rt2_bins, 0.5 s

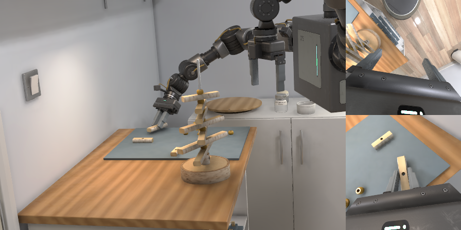R 627 -490 38, 52 48 -70, 68 -73 0, 24. L 342 259 322, 0 0 -100, -34 94 0, 110. Base. Camera 702 1667 611, -6 -97 -24, -99 9 -8

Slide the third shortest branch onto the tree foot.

0 114 181 187 128 128 124 255 128 128 128 128 128 128 0 128 128 128
